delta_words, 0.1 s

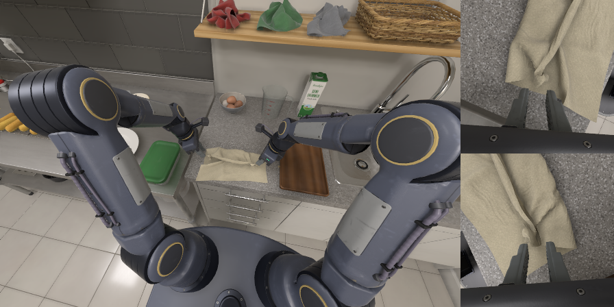R 128 580 391, -28 95 16, 51 1 86, 23. L -122 581 434, 33 94 4, 15 -1 -99, 22. Base. Head 11 54. Camera 635, 0 81 59, 100 0 0

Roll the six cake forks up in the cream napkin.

R right 5 up 6 near 3 tipnear 1 ccw 3 tipright 2 L left 2 up 6 near 3 cw 2 tipleft 3 open 2 B500500500
